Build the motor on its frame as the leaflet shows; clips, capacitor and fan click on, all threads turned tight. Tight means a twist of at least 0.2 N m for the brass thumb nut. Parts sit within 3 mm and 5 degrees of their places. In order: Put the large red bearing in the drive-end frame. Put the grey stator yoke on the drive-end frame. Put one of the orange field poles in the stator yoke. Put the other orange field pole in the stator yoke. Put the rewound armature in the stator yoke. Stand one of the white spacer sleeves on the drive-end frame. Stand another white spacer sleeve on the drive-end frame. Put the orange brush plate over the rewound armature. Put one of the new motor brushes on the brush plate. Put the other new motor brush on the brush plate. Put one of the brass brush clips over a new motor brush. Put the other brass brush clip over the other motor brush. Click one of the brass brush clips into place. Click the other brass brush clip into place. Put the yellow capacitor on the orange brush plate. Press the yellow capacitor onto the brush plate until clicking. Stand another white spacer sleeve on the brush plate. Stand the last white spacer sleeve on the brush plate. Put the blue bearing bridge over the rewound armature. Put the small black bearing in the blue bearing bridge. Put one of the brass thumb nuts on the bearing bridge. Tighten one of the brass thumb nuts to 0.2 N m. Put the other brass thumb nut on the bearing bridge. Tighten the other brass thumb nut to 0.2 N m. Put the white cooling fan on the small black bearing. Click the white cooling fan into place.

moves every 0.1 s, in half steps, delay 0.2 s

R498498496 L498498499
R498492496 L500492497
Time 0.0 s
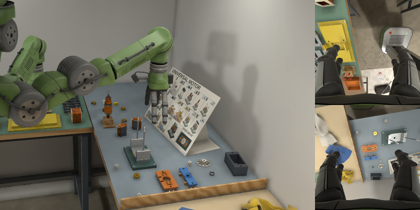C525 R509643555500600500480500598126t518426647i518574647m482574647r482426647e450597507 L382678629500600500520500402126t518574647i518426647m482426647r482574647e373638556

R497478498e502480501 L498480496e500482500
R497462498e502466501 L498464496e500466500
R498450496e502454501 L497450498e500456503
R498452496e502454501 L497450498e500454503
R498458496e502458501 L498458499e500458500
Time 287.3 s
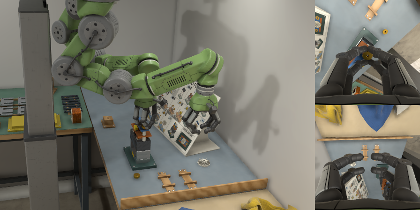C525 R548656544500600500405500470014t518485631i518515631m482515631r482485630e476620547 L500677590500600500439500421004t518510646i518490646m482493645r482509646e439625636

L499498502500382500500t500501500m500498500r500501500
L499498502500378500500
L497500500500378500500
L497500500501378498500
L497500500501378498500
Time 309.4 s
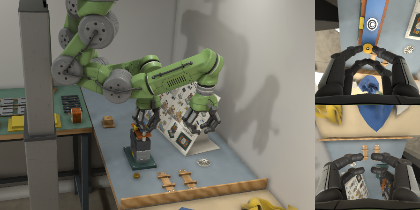C525 R548656543500600500405500470014t518485631i518515631m482515631r482485630e476619547 L502677586500600500590500543018t519517645i518482646m482496645r482505645e444637632

L487498500500554500500
L488498499500556500500t500474487i500538478m500536473r500464474
L490498500500556500500t499471484i500541474m500540469r500461469
L490498500500554500500t499470484i500542473m500541468r500459468
L492498501500542500500m500541467
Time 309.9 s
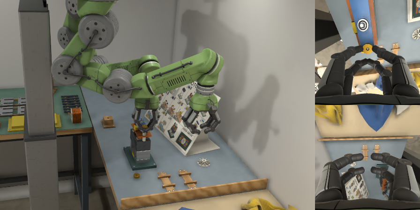C525 R548656544500600500405500470014t518485631i518515631m482515631r482485630e476619547 L500677586499600500600501499018t520517645i518483646m482496645r482505645e442635633

L493498502500528500500
L494498501500520500500
L497500500500500500500
hold
L499498502
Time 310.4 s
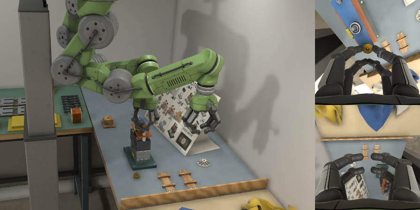C525 R548656544500600500405500470014t518485631i518515631m482515631r482485630e476619547 L499677586499600500598501479018t520517645i518483646m482496645r482505645e442634633

hold
hold
L497498500500508497500
L494498501500514497500
L494498501501518498500i501543473
L494498501500518500500
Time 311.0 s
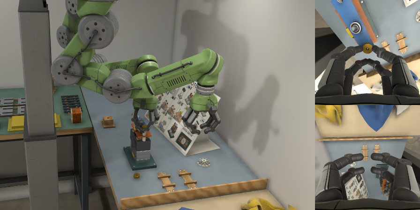C525 R548656544500600500405500470014t518485631i518515631m482515631r482485630e476619547 L499677586500600500597500475018t520517645i518483646m482496645r482505645e441634634

L494498501500518500500i501543473
L496498502500518500500i501543473
L496498502500518500500i501543473
L496498502500518500500i502543473
L496498502i502543473
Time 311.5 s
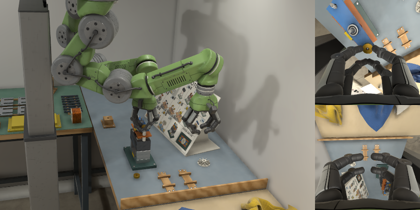C525 R548656544500600500405500470014t518485631i518515631m482515631r482485630e476619547 L498677586500600500592500461018t520517645i518483646m482496645r482505645e441633634

Lt498470484i502543473
Li502543473
Li502543473
Li502543473
Li502543473
Li502543473
Li502543473
Li502543473
Li502543473
Li502543473
Li503543473
Lt499484493i502524489m500523486r500477486
Lt500501500i500501500m500501500r500499500
Li500499500m500499500r500501500
L497498500t500501500i500499500m500499500r500501500
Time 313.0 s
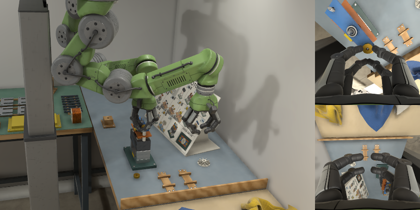C525 R548656544500600500405500470014t518485631i518515631m482515631r482485630e476619547 L498677586500600500590500457021t520519646i518481646m482494646r482506646e441633634

Lt500501499i500499499m500499499r500501499
L497498500498502499500t500502499i500499499m500498499r500502499
Lt499507500i500494500m500490500r500510500
Lt499507501i500494501m500485501r500514501
Lt499503501i500496501
Lt500499501i500500501r500507501
